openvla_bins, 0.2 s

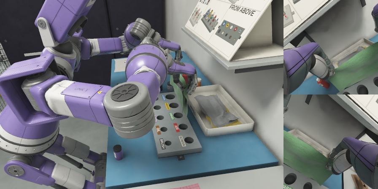R 172 -22 762, 28 81 52, 95 -30 -6, 0, tips 17 38 123, 22 50 125, 4 46 125, -13 47 122. L 150 -131 905, 28 80 52, -95 30 5, 0, tips 14 -38 124, 17 -51 125, 4 -49 124, -12 -47 122. Base. Camera 597, -8 -85 -52

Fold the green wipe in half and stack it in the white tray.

134 134 136 128 126 133 0 128 128 128 128 128 128 128 128 128 128 128 128 135 134 136 127 127 133 2 128 128 128 128 128 128 128 128 128 128 128 128 128 128 128
